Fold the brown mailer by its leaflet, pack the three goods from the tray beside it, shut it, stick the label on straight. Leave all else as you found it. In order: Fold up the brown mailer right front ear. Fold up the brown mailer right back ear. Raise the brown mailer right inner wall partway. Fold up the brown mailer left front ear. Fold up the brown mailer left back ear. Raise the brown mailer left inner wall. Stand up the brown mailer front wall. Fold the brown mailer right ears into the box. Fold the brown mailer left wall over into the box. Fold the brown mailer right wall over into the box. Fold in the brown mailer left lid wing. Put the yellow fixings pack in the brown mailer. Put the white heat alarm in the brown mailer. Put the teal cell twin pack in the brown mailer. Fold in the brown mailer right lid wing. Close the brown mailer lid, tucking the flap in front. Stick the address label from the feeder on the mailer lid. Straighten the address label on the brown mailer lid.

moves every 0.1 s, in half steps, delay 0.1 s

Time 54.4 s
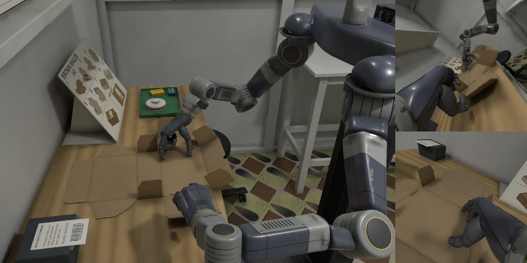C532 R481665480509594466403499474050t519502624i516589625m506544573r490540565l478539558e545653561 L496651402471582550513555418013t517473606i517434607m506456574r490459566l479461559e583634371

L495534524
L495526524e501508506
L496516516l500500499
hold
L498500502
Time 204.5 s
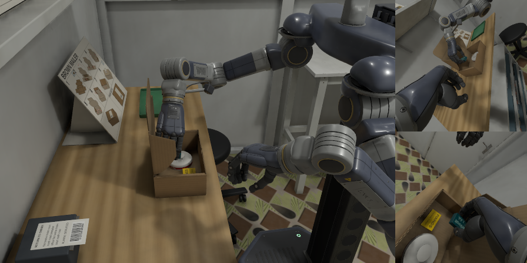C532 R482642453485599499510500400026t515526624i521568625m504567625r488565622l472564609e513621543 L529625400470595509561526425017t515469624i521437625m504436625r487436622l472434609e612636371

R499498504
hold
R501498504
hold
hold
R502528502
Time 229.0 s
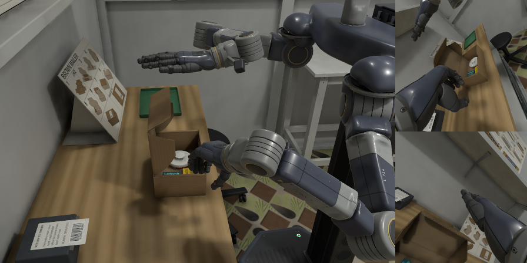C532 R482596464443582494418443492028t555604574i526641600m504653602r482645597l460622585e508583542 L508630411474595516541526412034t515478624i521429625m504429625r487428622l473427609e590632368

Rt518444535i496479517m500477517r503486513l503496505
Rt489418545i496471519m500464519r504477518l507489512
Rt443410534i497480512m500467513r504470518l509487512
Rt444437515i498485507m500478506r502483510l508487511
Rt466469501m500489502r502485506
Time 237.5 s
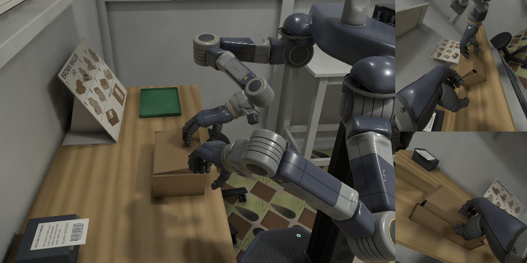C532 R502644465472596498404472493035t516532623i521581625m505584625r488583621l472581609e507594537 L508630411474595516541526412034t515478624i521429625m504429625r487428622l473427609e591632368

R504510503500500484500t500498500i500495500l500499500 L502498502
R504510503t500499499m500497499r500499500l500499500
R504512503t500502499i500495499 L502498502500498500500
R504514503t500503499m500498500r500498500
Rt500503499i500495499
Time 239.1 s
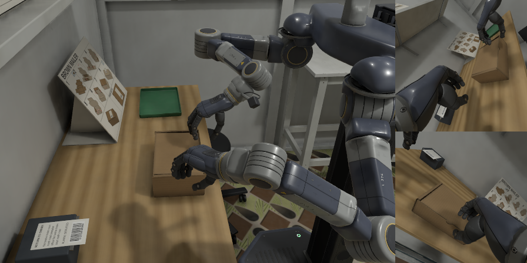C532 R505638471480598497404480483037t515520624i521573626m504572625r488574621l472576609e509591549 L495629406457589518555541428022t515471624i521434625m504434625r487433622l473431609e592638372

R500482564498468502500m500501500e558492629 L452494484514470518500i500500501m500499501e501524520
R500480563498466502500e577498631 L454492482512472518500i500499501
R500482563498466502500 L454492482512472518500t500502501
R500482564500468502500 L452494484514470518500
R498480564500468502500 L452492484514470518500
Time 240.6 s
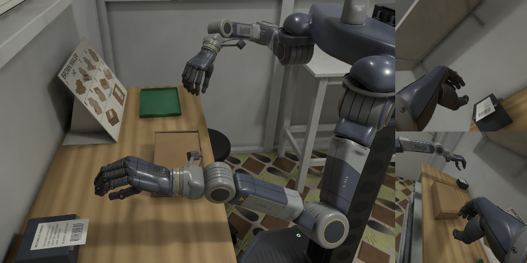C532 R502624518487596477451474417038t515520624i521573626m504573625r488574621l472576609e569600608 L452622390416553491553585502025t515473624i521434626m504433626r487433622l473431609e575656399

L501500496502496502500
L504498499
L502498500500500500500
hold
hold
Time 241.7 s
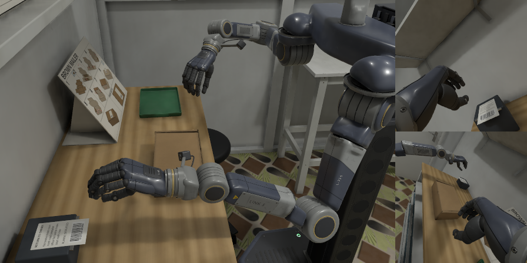C532 R502624518487597477451474416038t515520624i521573626m504573625r488574621l472576609e569600608 L449621388415550486550587508025t515473624i521434626m504433626r487433622l473431609e573657403

hold
Rt501500500i500501500
Rt518508500i501514500m500506502r499501501
Rt543528491i503538495m500520503r499512501l499504500
Rt551549475i504554483m500555494r497534499l495517497
Rt533562460i504550475m500569478r496559483l491533488
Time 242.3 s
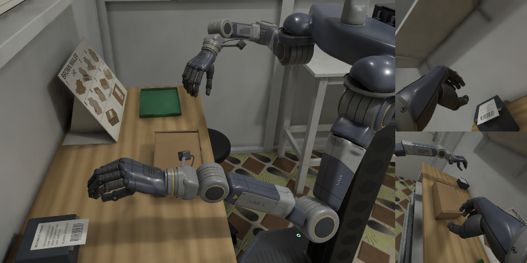C532 R502624518487597477452474416043t546536621i523600624m504588628r487581623l471579609e569600608 L449621388415550486550587508025t515473624i521434626m504433626r487433622l473431609e573657403

Rt500559457i503532478m501547481r496550481l490537481
Rt485538472i502514488m501524482l493527481
Rt486516490i501506493m501509491r499510491l497513488
Rt492504499m500507493r500508492l499505494
Rt497502500 L502506500
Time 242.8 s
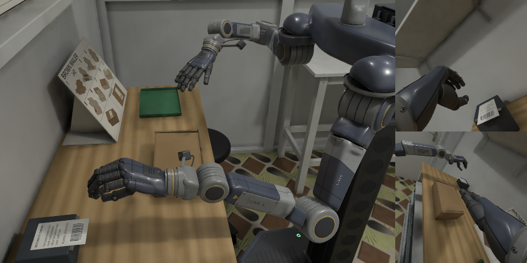C532 R502624518487597477452474416029t558603575i527642598m505651604r483639603l460621587e569600608 L449621388415550486550587508025t515473624i521434626m504433626r487433622l473431609e573657403

Rt500500499 L500538500499500504500
Rt500500499r500501499l500501499 L498570498499500508500
Rt499500500 L498580498499500510500
Rt499501500 L496580497499500510500
L492574497499500510500
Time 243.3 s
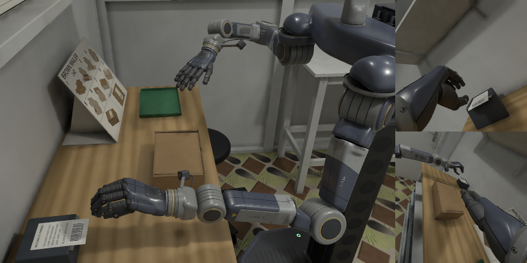C532 R502624518487597477452474416030t556603574i527643596m504654602r483645598l460623585e569600608 L448636388412545486544589507025t515473624i521434626m504433626r487433622l473431609e578659404

L486564496499500508500
L473542494499500504500
Rt501500500 L462522495
L466506496
L474500497
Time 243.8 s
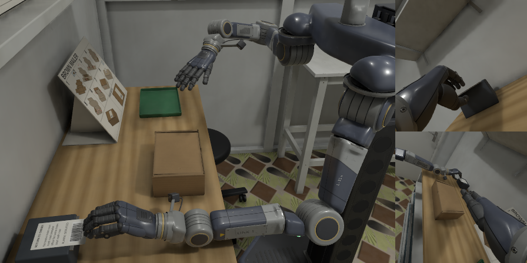C532 R502624518487597477452474416030t557604574i527643596m504654602r483645598l460623585e569600608 L441649386410541485540591506025t515473624i521434626m504433626r487433622l473431609e575657401

Rt499500500 L478498495
L482500496
L490498499
hold
Rt499501500
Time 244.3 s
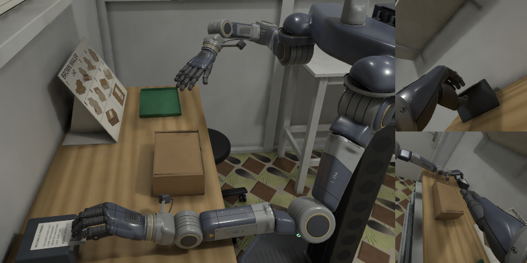C532 R502624518487597477452474416030t557603574i527643596m504654602r483645598l460623585e569600608 L435649385410541485540591507025t515473624i521434626m504433626r487433622l473431609e569654400

hold
Rt501500500 Lt500495500i500506500m500506500r500505500l500505500
Rt500500501
Rt501500500 Lt500495500i500506500m500506500r500505500l500505500
Lt500495500i500506500m500506500r500505500l500505500
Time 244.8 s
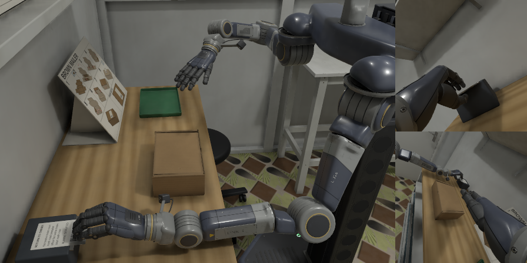C532 R502624518487597477452474416030t556604574i527643596m504654602r483645598l460623585e569600608 L436649386410541485540591507016t515469624i521439626m504439626r487437622l473436609e569654400

Rt499500500 Li500506500m500506500r500505500l500505500
Rt499500500 Lt500496500i500507499m500506499r500505500l500505500
Lt500495500i500507499m500507499r500506500l500505500
Rt499501500 Lr500506500l500505500
Rt498501500 L504498499t499495500i500500499m500501500r500505500l500505500
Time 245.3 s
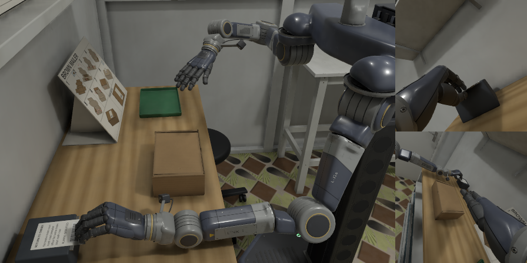C532 R502624518487597477452474416030t557603574i527643596m504654602r483645598l460623585e569600608 L436649386410541485540591506001t515463625i521447626m504447626r487445622l473443609e569654400

Rt499500500 L510490499500500502500t500493498i500504499m501502499r500507500l500507500
L518478502499500504500t501482493i499510496m501506497
L526466503499500506500t503473487i498516493m501510495r501506497
L532460502499500506500t504472486i498517492r502506497
L530456504499500508500i500518492m500510495
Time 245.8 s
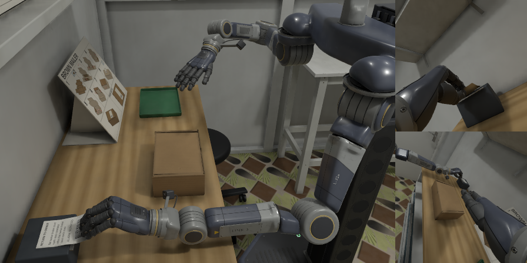C532 R502624518487597477452474416030t555604574i527643596m504654602r483645598l460623585e569600608 L439643386409538485537593506000t514458623i518448625m504449625r487454621l473451610e572655401

L528452504499500510500i501519491r500501500
L524440503499500510500i498519491
L520430501499500508500
L516422502499500508500
L514426502499500508500t503475487r500501500
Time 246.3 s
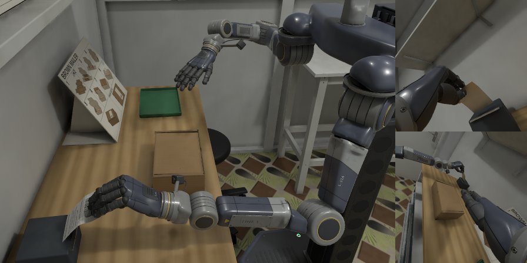C532 R502624518487597477452474416030t555604574i527643596m504654602r483645598l460623585e569600608 L445629387406531485531595505000t516458623i522448626m502449625r488456620l473451609e576658402

L510456501
hold
hold
hold
L502498500
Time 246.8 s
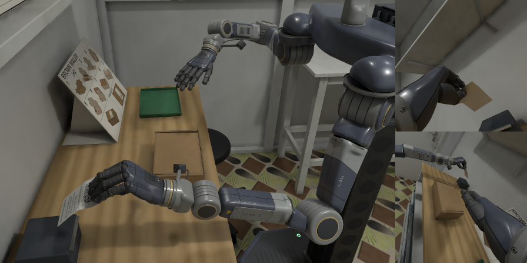C532 R502624518487597477452474416030t555604574i527643596m504654602r483645598l460623585e569600608 L447619387405528484528596504000t516458623i522448625m502449625r488457620l473451609e575657402

Lt502475488 B498500500
B489500500
B475500500
B465500500
B466500500
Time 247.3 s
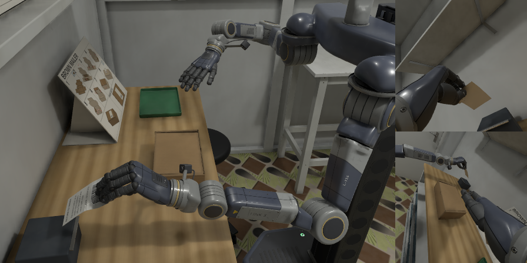C532 R508625519488597478451475416030t555604574i527643596m504654602r483645598l460623585e574600609 L453620388405528484528596504000t516458623i522448625m502449625r488457620l473451609e580657403

B478500500
Lt501475488i497519491m503510494
R480508495500498498500
hold
hold
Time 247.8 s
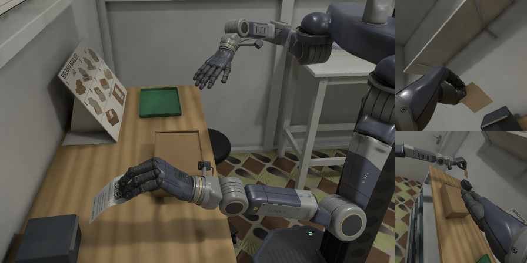C532 R516624520488597477452474416030t555604574i527643596m504654602r483645598l460623585e584600611 L461620390405528484528596504000t516458623i522449625m505449625r488457620l473451609e590657404

hold
hold
hold
hold
hold
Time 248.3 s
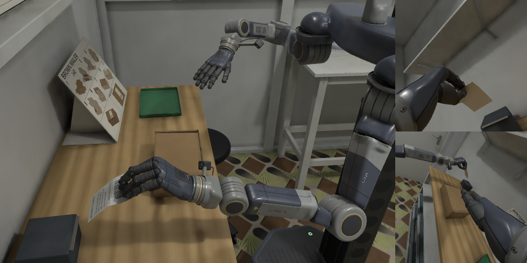C532 R517624520487597477452474416030t555604574i527643596m504654602r483645598l460623585e584600611 L462619390405528484527596504000t516458623i522449625m506449625r488457620l473451609e590657405

hold
R465516493498484502500 L519494539500502502500
R425536486496470503500 L532494579499502504500
R409548484496466503500e406548461 L532498591497502504500
R409548486496464503500e409538454 L532498591497504504500
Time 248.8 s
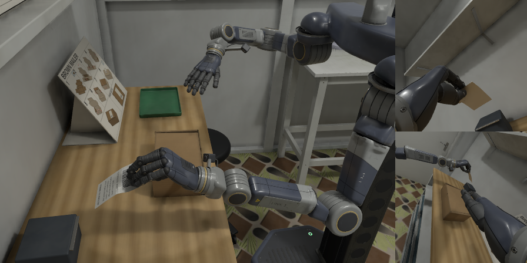C532 R506629518490596473466472410030t555604574i527643596m504654602r483645598l460623585e574606608 L466618401405526485526597504000t516458623i522449625m506449625r488457620l473451609e591661412

R413544484496466503500e410534446 L535494585
R418542483495468505500e413526438 L536492581499502504500
R423538484495470505500e420512437 L532496577497504504500
R429536485497472504500 L529496572
R443528488497478504500 L527496568500502502500t502475488m499510495
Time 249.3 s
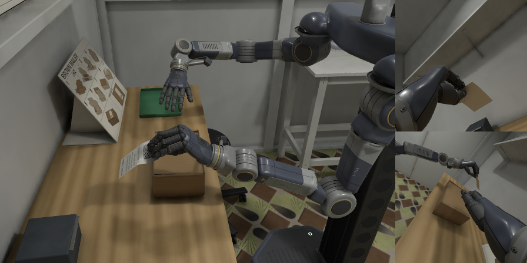C532 R482642513497594467497466406030t555604574i527643596m504654602r483645598l460623585e550614592 L474617424404523488523597501000t516458623i522449625m506449625r488457620l473451609e598666433

R471512494 L527496570499502504500
R496502499500498502500 L529494570497502504500
L532494575497504504500e527498542
L532494579e528498536
L532496581500502502500e530496536
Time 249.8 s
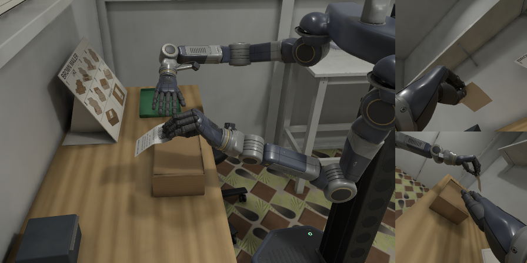C532 R477645512499594465505465406030t555604574i527643596m504654602r483645598l460623585e542614584 L481616444403520490520598499000t516458623i522449625m503449625r488457620l473451609e605666448

L533496585498504502500e531494538
L533500585497504504500
L534508579
R502498498 L529530558500502502500
L518560531
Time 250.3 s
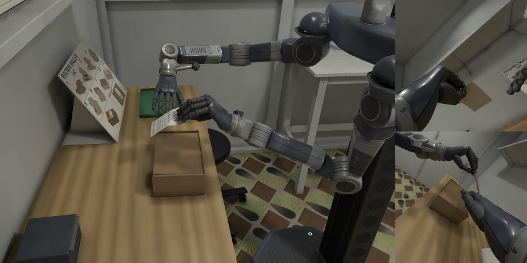C532 R477645512499594465504465406030t555604574i527643596m504654602r483645598l460623585e542614584 L489618467402518491518598497000t516458623i522449625m503449625r488457620l473451609e614665456

L511562508
L506530499
hold
L502498500
Lt502476488i497520490m502510494
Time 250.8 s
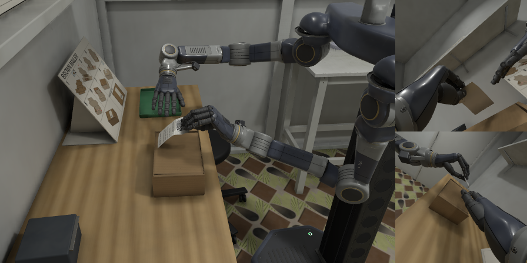C532 R476645512499594465504465406030t555604574i527643596m504654602r483645598l460623585e542614584 L491627470402517492518598497000t516458623i522449625m503449625r488457620l473451609e616667448

R505506480 L500506498498500500500
R509520447 L498516500496496499500
R510522443 L498520500496496499500
R506510471e493500491 L500518498498498500500
L504516499
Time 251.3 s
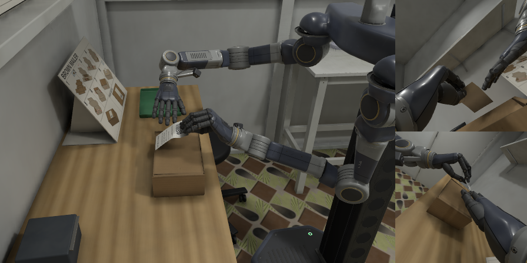C532 R478649503499594465504466406030t555604574i527643596m504654602r483645598l460623585e541617581 L490631470402518490518598495000t516459623i522449625m504449625r488457620l473451609e616667448

L510516501501500496500
L514516500501500490500
L514514498502500488500
L512514500502500488500
L512516500502498488500e506502487
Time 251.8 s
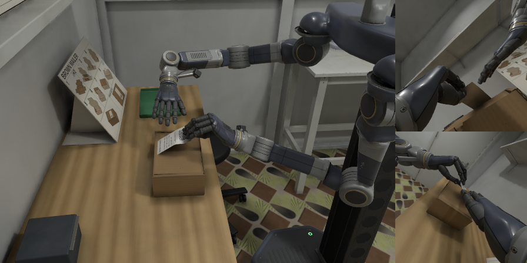C532 R478648503499594465504465406030t555604574i527643596m504654602r483645598l460623585e541616581 L492636470404525490525597496000t516459623i522449625m504449625r488457620l473451609e618667445

L512518500502498488500e503504480
L512516500502500488500
L510512499501500492500
L506506499499500496500
hold
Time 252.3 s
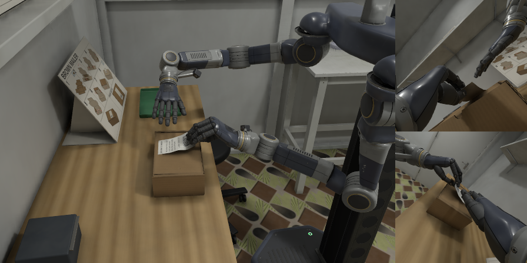C532 R478648503499594465504465406030t555604574i527643596m504654602r483645598l460623585e541616581 L495640470406533489534594497000t516459623i522449625m504449625r488457620l473451609e620668440

L502498498
hold
R504510486
R504528468
R504538456 Lt503476489
R502542454
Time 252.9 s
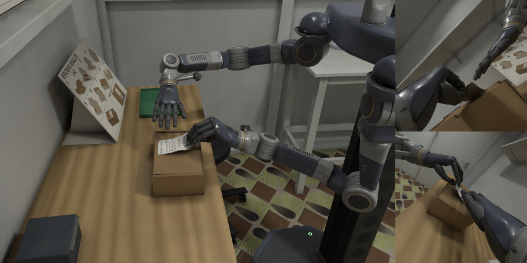C532 R478651500499594465504465406030t555604574i527643596m504654602r483645598l460623585e540618580 L495641470407534489535594497000t516459623i522449625m504449625r488457620l473451609e620668440

R503538464
R504532484
R504526497e501506496
R502526498i500499502
R502530498i500499502
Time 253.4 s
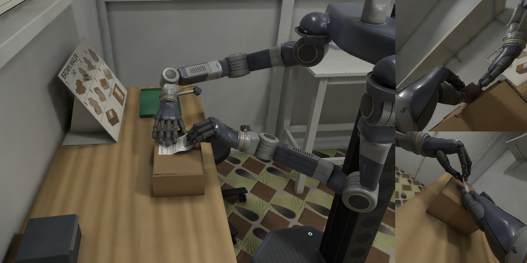C532 R478661493499594465504465406031t555604574i527646593m504654601r483645598l460623585e540623575 L495641470407534489535594497000t516459624i522450625m504449625r488457620l473451609e620668440

R503534496
R503534496
R502528498510500499500i500494509m500495506
Ri501493510m499494507r499496505
R502526498t500499502m499493508l500499501
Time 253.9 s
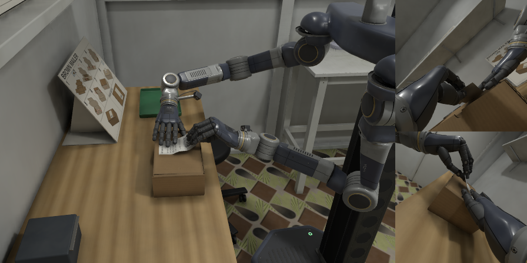C532 R478664493499592461504461408034t555605573i527650588m505657597r483648593l460623584e540625574 L495641470407534489535594497000t516459624i522450625m504449625r488457620l473451609e620668440

Rt500499503i500490512r499495506
Ri500490512m499493508r499494507 L500500498
Ri500489513m499493508r499494507
Rt499499502m499493508r499494507
Rt500499502i501489513m499492509r500493507
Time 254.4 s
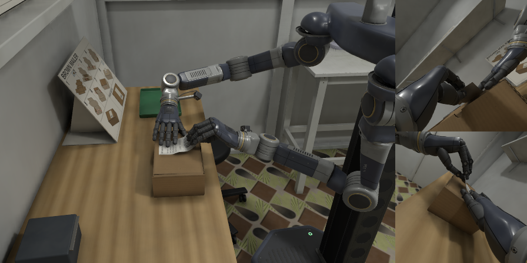C532 R478664493498592460504460409033t557604574i526648591m504656598r482647595l460623585e541626574 L495641470407534489535594497000t516459624i522450625m504449625r488457620l473451609e620668440

Rt499499502i501488513r500493508l501500500 Lt502484494i498512495m500506497
Rt498499502i501487514m500492509 Lt500497499i500502499m500501499
Rt498500502i501486514m500491510r500493508 Lt500501500i500499500m500499500r500499500l500499500
Ri501485515 Lt500502500i501497500m500497500r500497500l500497500
Rt498500501m499490510 Lt500502499i500495500m500496500r500495500l500496500
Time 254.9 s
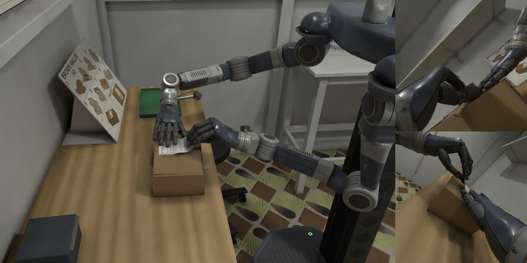C532 R478664492498591459504459409032t556603575i527646593m504655600r482646596l461623585e541626574 L495641470407534489535594497000t516462625i522449625m504449625r488457620l473451609e620668440

Rm499490510 Lt500503499i500491500m500492500r499490501l500492500
Ri500486514m499490511r500493508 Lt499504499i500491500m500491500r500488501l499490500
Rt499500501i499486514 Lt499503499l500493500
Rt498501501i499485514r499493507 Lt498502499r500491501l500494500
Rm500489511r500492507 Ll500495500
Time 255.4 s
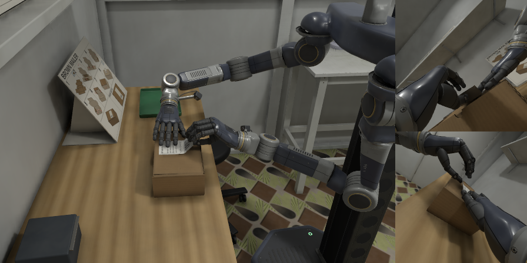C532 R478663492498591459504459409031t555604575i528644596m504655601r482645597l461623585e541626574 L495641470407534489534594497017t516471624i522439625m504439625r488444621l473440609e620668440

Rt499500500m500490511 L502498498i499500500
Rt498501500m500490511r500493507 L508494499r500498500
Rt501500499r500493507 L514490500t498497500
Rt502500499i499485514m500491509 L520488501t498495499
Rt502500499m499490510 L526488499t498492499
